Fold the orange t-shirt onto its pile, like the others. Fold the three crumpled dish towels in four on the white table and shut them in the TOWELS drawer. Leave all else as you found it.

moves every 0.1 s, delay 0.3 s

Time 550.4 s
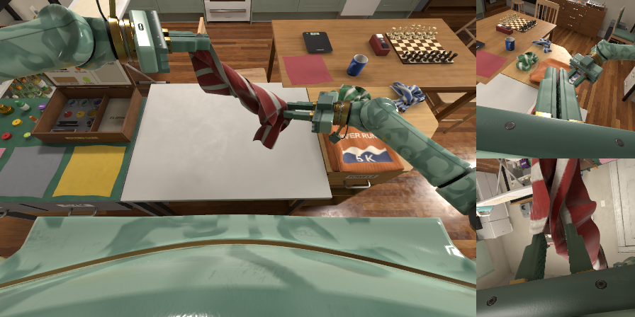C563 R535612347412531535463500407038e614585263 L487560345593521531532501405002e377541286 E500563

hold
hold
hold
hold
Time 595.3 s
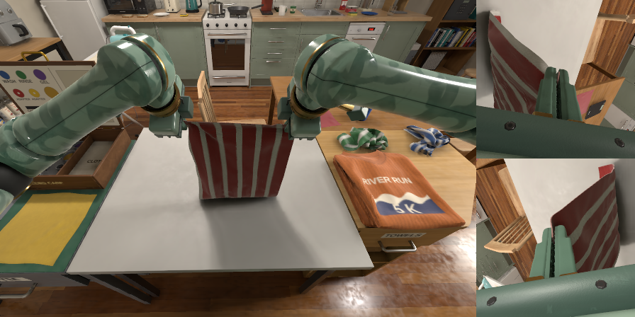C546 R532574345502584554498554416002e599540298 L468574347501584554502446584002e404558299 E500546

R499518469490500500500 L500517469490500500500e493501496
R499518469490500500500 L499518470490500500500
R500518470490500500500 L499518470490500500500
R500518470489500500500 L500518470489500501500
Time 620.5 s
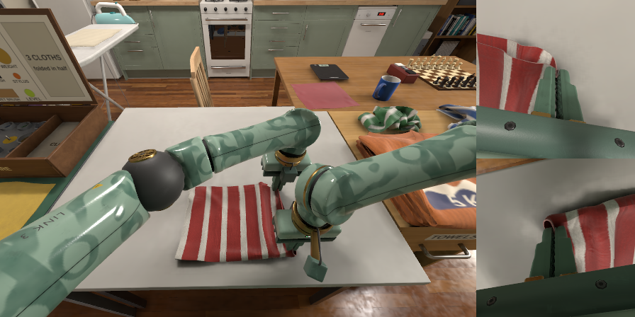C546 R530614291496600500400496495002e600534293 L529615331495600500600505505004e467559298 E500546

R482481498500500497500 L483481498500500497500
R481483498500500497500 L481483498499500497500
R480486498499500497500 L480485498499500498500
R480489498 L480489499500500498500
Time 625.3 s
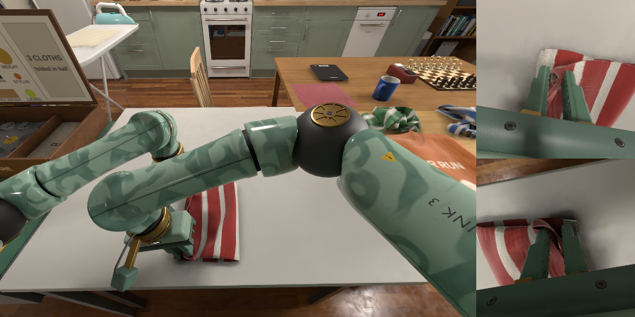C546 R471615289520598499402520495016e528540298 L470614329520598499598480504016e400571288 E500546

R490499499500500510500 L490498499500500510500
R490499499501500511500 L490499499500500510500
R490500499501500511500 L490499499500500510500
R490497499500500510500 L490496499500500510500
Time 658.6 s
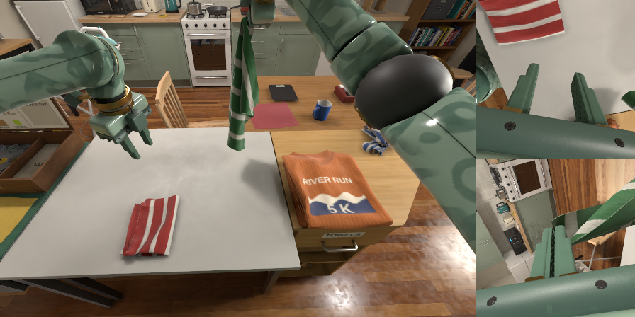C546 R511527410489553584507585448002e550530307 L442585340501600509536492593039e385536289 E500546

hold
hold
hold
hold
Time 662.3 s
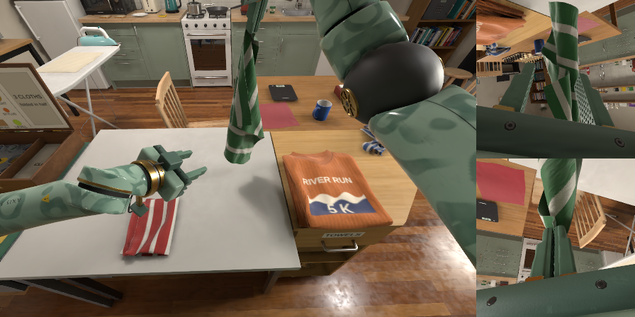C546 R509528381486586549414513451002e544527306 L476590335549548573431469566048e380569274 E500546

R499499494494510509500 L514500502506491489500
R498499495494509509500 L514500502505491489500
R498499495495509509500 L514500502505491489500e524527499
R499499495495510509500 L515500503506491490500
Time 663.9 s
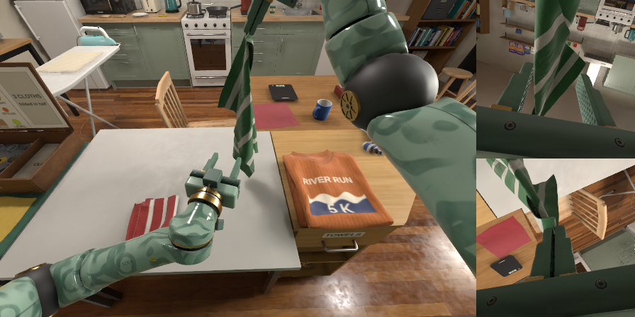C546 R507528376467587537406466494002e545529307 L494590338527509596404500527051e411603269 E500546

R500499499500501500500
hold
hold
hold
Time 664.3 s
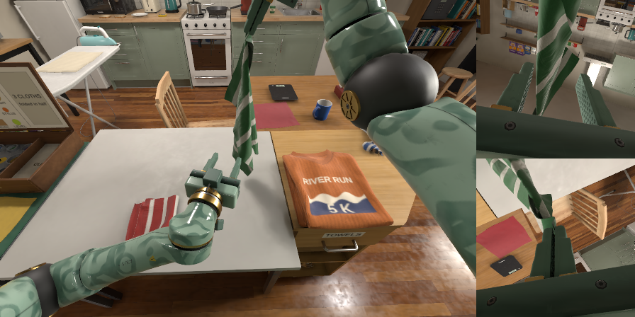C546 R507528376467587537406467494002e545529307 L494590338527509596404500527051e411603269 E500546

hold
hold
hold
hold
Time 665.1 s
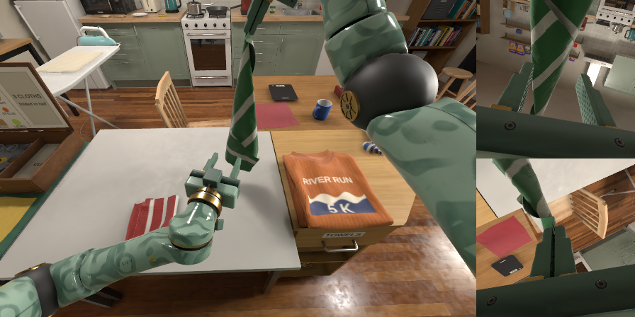C546 R507528376467587537406467495002e545529307 L494590339527509596404500527051e411603269 E500546

hold
hold
hold
hold
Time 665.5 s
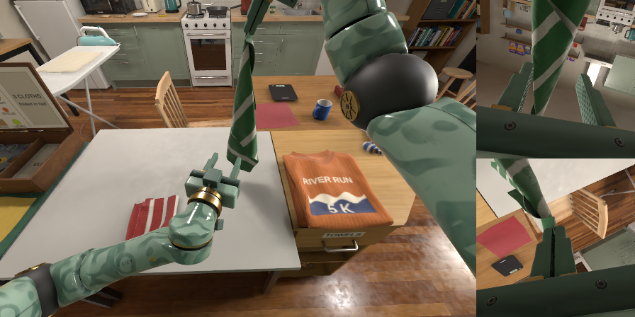C546 R507528376467587537406467495002e545529307 L494590339527509596404500527051e411603269 E500546

hold
hold
hold
hold
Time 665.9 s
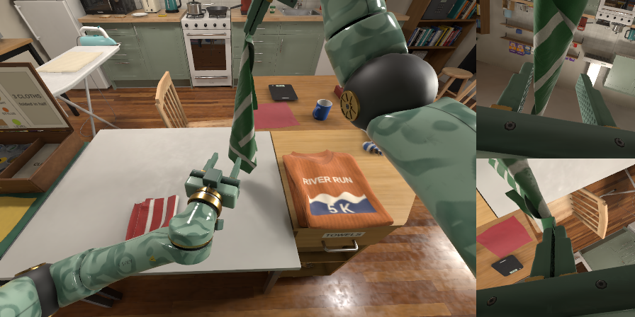C546 R507528376467587537406467495002e545529307 L494590339527509596404500527051e411603269 E500546

hold
hold
hold
hold
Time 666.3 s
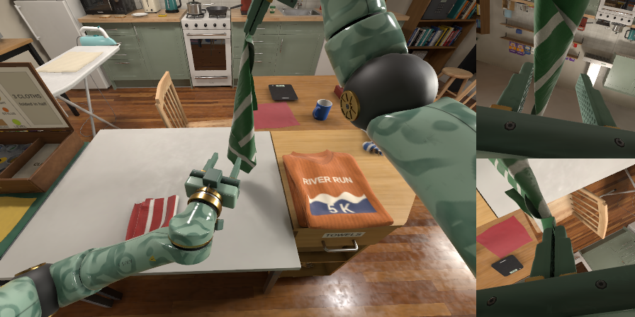C546 R507528376467587537406467495002e545529307 L494590339527509596404500527051e411603269 E500546

hold
hold
hold
hold
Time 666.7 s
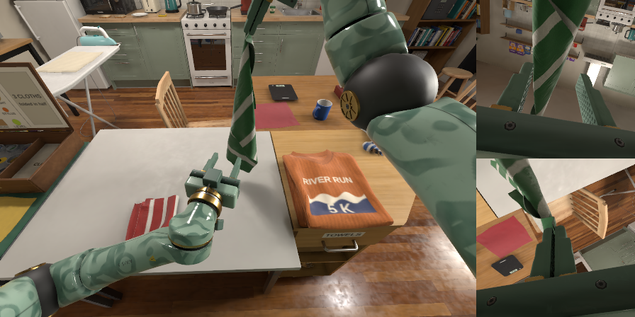C546 R507528376467587537406467495002e545529307 L494590338527509596404500527051e411603269 E500546

hold
hold
hold
hold
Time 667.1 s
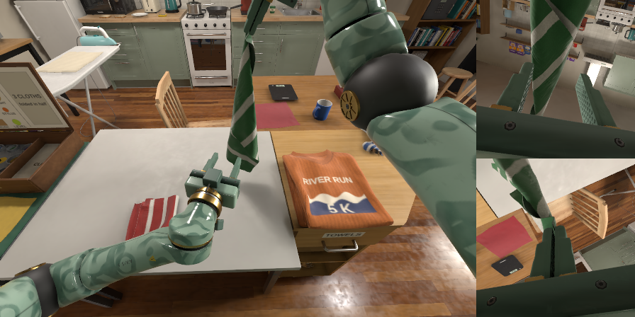C546 R507528376467587537406467495002e545529307 L494590339527509596404500527051e411603269 E500546

hold
hold
hold
hold
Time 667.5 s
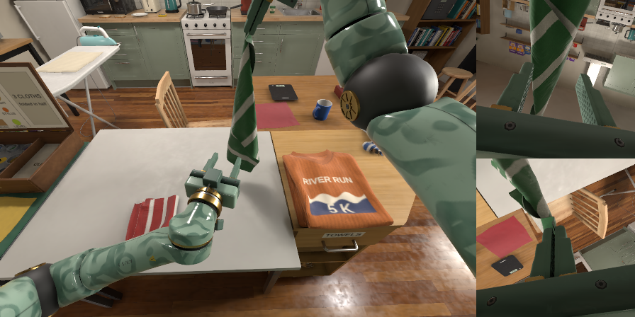C546 R507528376467587537406467495002e545529307 L494590338527509596404500527051e411603269 E500546

hold
hold
hold
hold
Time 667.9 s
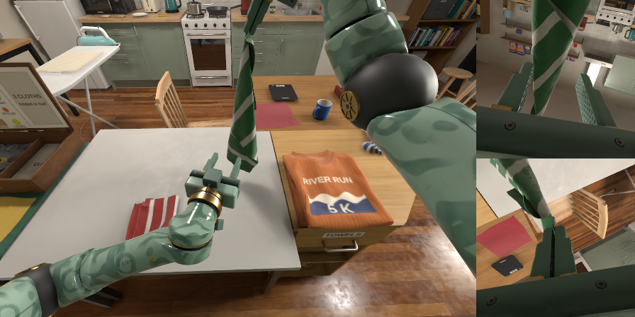C546 R507528376467587537406467495002e545529307 L494590338527509596404500527051e411603269 E500546

hold
hold
hold
hold
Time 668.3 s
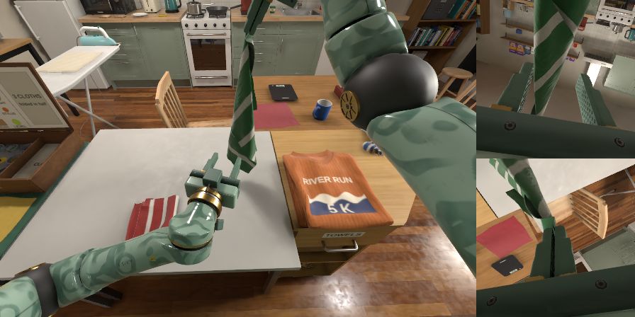C546 R507528376467587537406467495002e545529307 L494590339527509596404500527051e411603269 E500546

hold
hold
hold
hold
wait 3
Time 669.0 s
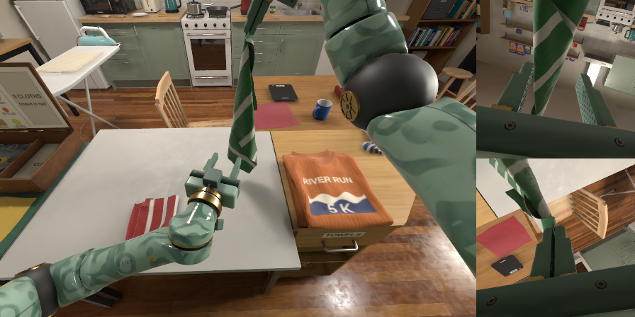C546 R507528376467587537406467495002e545529307 L494590339527509596404500527051e411603269 E500546

hold
hold
hold
hold
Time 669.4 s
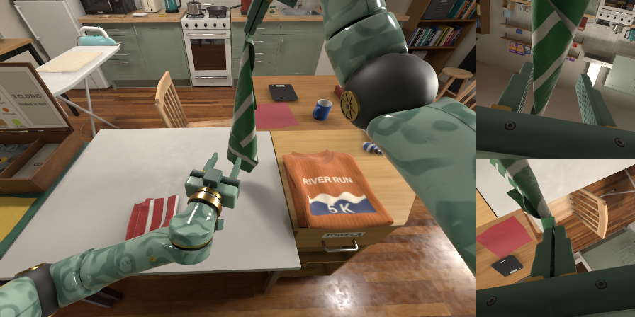C546 R507528376467587537406467495002e545529307 L494590339527509596404500527051e411603269 E500546

hold
hold
hold
hold
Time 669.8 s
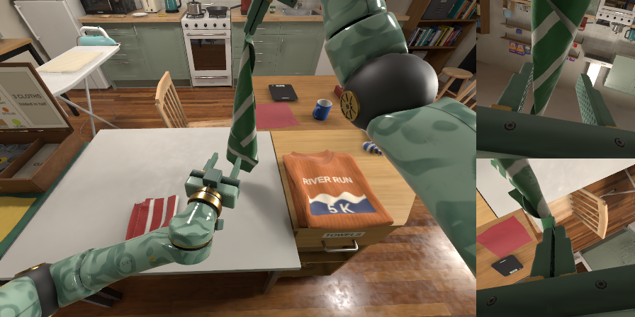C546 R507528376467587537406467495002e545529307 L494590338527509596404500527051e411603269 E500546

hold
hold
hold
hold
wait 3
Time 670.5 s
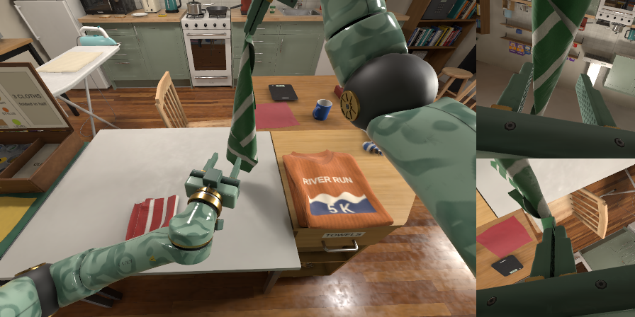C546 R507528376467587537406467495002e545529307 L494590339527509596404500527051e411603269 E500546

hold
hold
hold
hold
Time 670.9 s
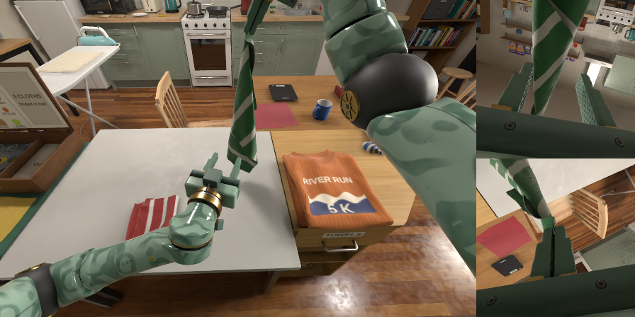C546 R507528376467587537406467495002e545529307 L494590339527509596404500527051e411603269 E500546

hold
hold
hold
hold
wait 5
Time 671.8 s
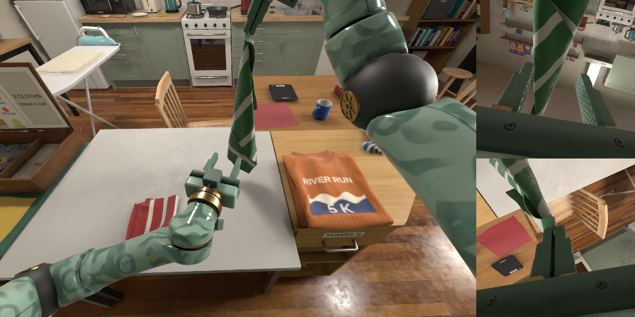C546 R507528376467587537406467495002e545529307 L494590339527509596404500527051e411603269 E500546

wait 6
R501500499500498499500
R502500499501495498500 L499500499500501500500
R503500498501493497500 L497501498500502500500
R504500497502492496500 L496501498500503500500
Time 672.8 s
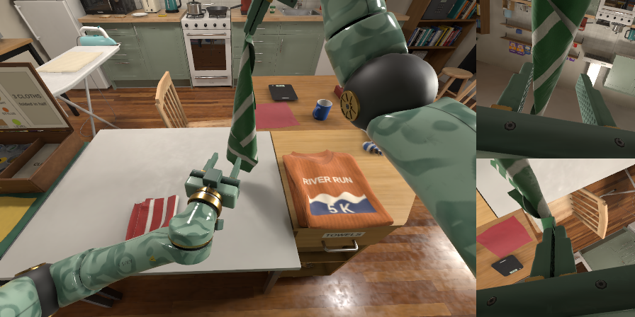C546 R507528376467587537406467495002e545529307 L494590339527509596404500527051e411603269 E500546

R504500497502491495500e505497501 L497500498500503500500
R505500498502491495500e508496501 L497500498500503500500
R505500498502491495500 L497500498500503500500
R505500497502491495500 L497501498500503500500
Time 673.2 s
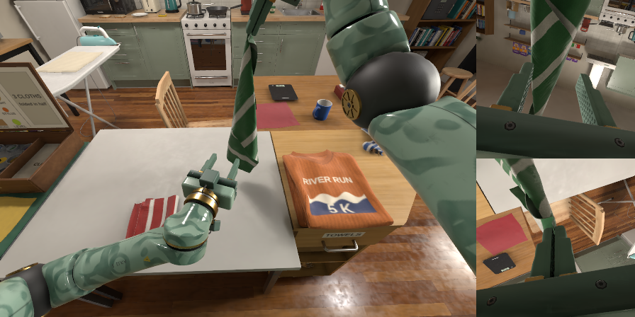C546 R509528375468588536405472484002e546529307 L493591338530509595405500530051e409602268 E500546

R504500497501491495500 L496501498500503500500
R504500498501491495500 L497500499500503500500
R504500498502491495500 L497500499500503500500
R504500498502491495500e508496500 L497500498500503500500
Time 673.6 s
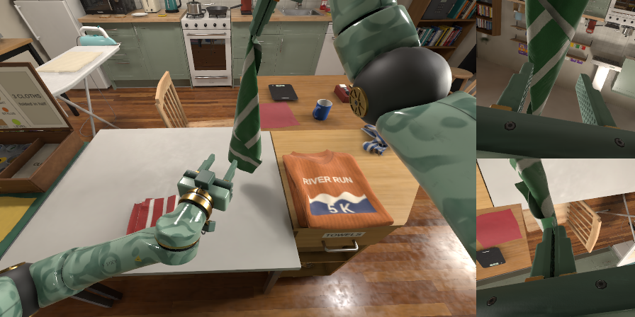C546 R511528374470589534406480471002e548528307 L492591337535509593406500535051e405600268 E500546

R504500497502491495500e507496501 L497500498
R504500497502490495500 L498500498500502500500
R504501498502490495500 L497501499500503500500
R504500498502491495500e505496501 L497500499500503500500
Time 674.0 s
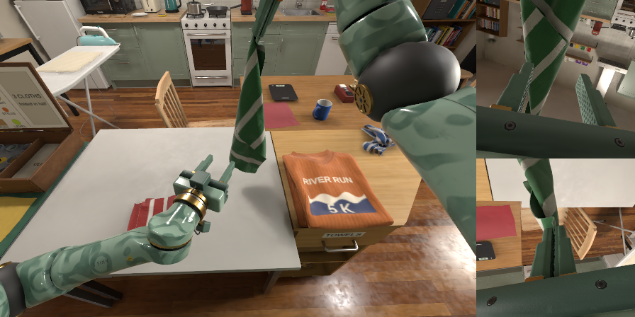C546 R512529374473591532410488459002e549527307 L491591337538509592408500538051e401598268 E500546

R504499498502491495500e506496500 L497500499500503500500
R504500497502491495500e507495501 L498500499500503500500
R504500498501491495500e504495499 L498500499500503500500
R504499498502491495500e503497500 L497500499500503500500
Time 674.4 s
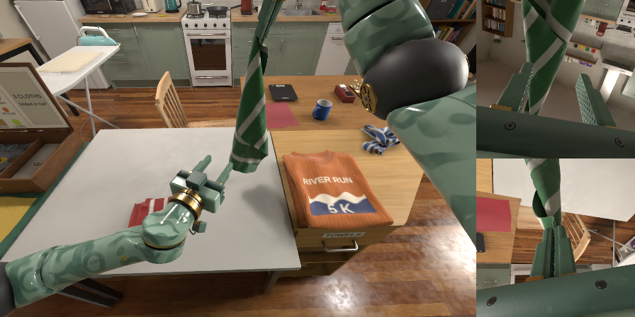C546 R514529373475592531416495446002e551526307 L490592336542509590409500542051e398595267 E500546

R503500498502490495500e505496500 L497500499500503500500
R503500498502490495500 L498500499500503500500
R504500498501491495500 L498499500500502500500
R503500498501491496500e503495500 L499499500500502500500
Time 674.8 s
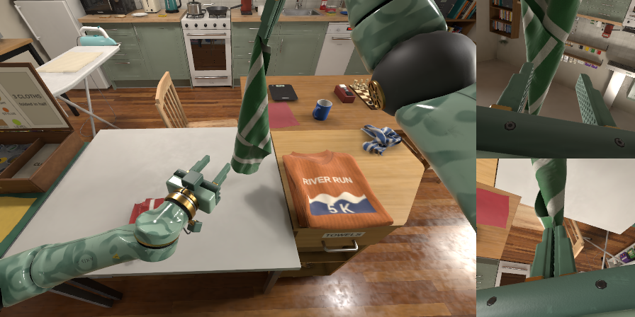C546 R516529372478593530424503435002e553524307 L488592336546509588411500546051e394593267 E500546

R502500498501490496500 L498499500500503500500
R503499498501490496500 L498500499500503500500
R503500498501490495500 L498500499500502500500
R503500498501491495500e504495499 L498500500500502500500
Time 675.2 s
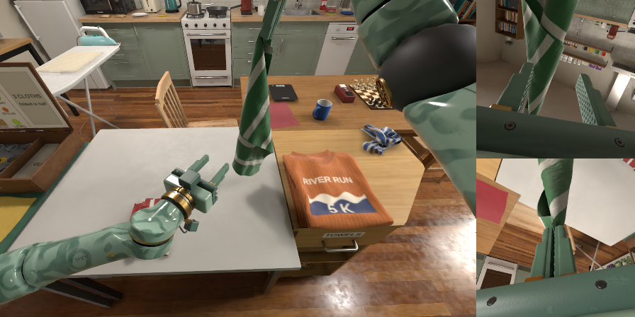C546 R517529372481594528434509425002e554522307 L488592336549509587413500549051e392591267 E500546

R503500498501491496500 L498499500500503500500
R504499498501490496500 L498499500500503500500
R503500498501490496500e502497500 L498499499500503500500
R502500498501490495500 L498500500
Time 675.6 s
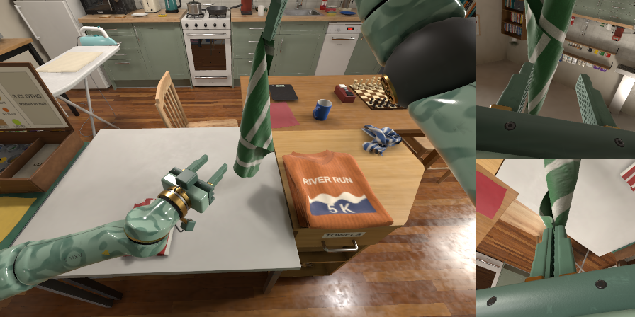C546 R518530371484595527446514417002e555521306 L487592336552509585415500552051e390589267 E500546

R503500498501490495500 L498500499500502500500
R503500498501490496500e501496499 L499500499500503500500e497498500
R502500499501491496500 L499499500500503500500e494494503
R503500499501491496500e502494500 L499499500500503500500
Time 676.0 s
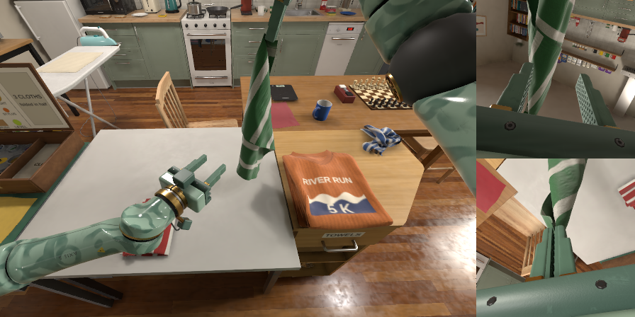C546 R519530371486596525460518410002e556520306 L486592337555509583417500555051e388587267 E500546

R502499498501490495500 L498499500
R503499498501490495500 L498500499500502500500
R502500498501490496500 L499500499500503500500
R502500499501491496500e503496499 L499499500500503500500
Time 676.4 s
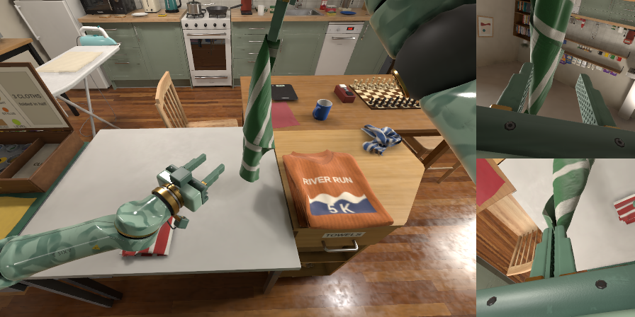C546 R520530370489596524473521406002e556518305 L485592336559509581419500559051e385585267 E500546

R503500499501491496500 L499500500500503500500
R503499498501491496500 L499500499
R502499498501490496500 L499499499500502500500
R502500499501490495500e501497499 L499499499500503500500
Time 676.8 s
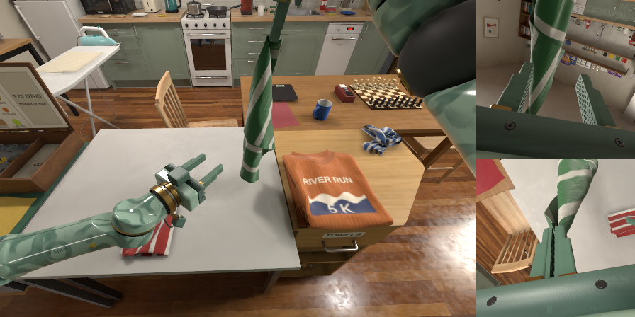C546 R521530370492597524488523403002e557517305 L485592336562509578421500562051e384583266 E500546

R502500499500492496500
R501499499500495498500
L500500500500501500500
R500500499
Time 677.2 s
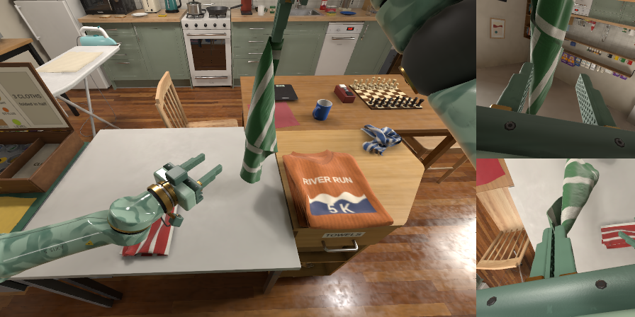C546 R522531370495597524504524403002e557516305 L485592336564509576424500565051e383581266 E500546

hold
L500499499
hold
hold
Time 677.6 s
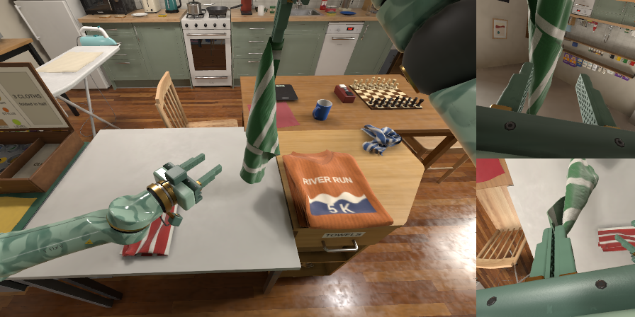C546 R522531370495597524507524403002e557516305 L484592336565509575424501565051e382581266 E500546

hold
hold
hold
hold
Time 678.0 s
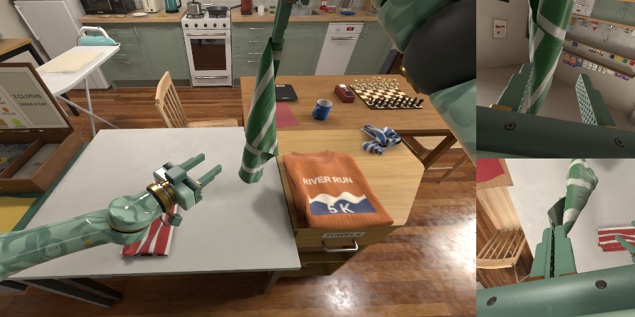C546 R522531370495597524507524403002e557516305 L484592336565509575424500565051e382581266 E500546

hold
hold
hold
hold
hold
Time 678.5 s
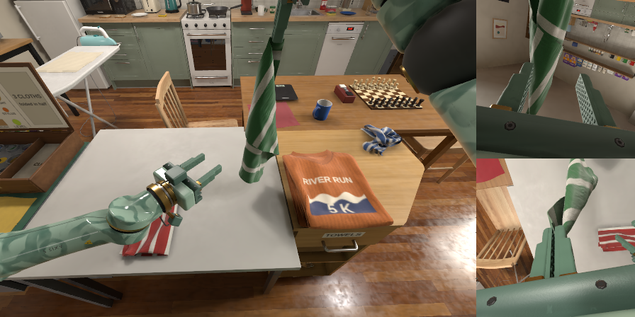C546 R522531370495597524506524403002e557516305 L484592336565509575424500565051e382581266 E500546

hold
hold
hold
hold
